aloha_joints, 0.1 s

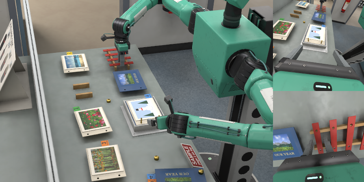R joints 96 82 -106 124 -94 80 43, 431 -405 41, 0 2 -100, -1 -100 -2, 38. L joints 109 80 -123 127 140 -44 106, 416 215 124, -1 -84 -54, -100 1 0, 110. Torso joints 626. Base. Camera 924 1451 1170, -25 -79 -57, -96 28 3
[1.900, 1.394, -2.138, 2.225, 2.440, -0.765, 1.855, 1.00, 1.672, 1.427, -1.846, 2.172, -1.647, 1.403, 0.756, 0.35, 0.626, 0.000, 0.000, 0.000]

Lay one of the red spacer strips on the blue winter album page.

[1.900, 1.394, -2.139, 2.225, 2.440, -0.765, 1.854, 1.00, 1.668, 1.428, -1.848, 2.171, -1.652, 1.398, 0.755, 0.35, 0.626, 0.000, 0.000, 0.000]
